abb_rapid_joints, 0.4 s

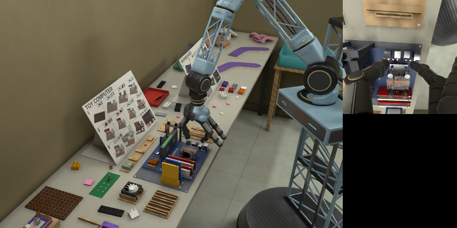R joints 44 40 31 126 -48 27 -115, 546 -157 65, -1 0 -100, -77 64 0, 49, tips 0 -37 176, 30 124 157, 0 35 178, -30 124 158. Torso joints 515. Camera 1098 1171 1015, -27 -82 -50, -95 30 1
MoveAbsJ [44.3,39.9,31.1,126.1,-47.9,26.6,-114.6], vmax, fine, tool0;
g_MoveTo 49.4;
Set_thumb [0.0,-37.4,175.8];
Set_index [30.3,124.4,157.3];
Set_middle [0.0,35.3,178.0];
Set_ring [-30.3,123.6,158.0];
Set_torso [515.3];

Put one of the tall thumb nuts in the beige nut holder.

MoveAbsJ [45.3,37.8,32.7,126.4,-45.0,28.2,-114.1], vmax, fine, tool0;
g_MoveTo 22.1;
Set_thumb [0.0,-23.9,174.8];
Set_index [30.3,124.6,157.4];
Set_middle [0.0,19.9,176.5];
Set_ring [-30.3,123.7,157.4];
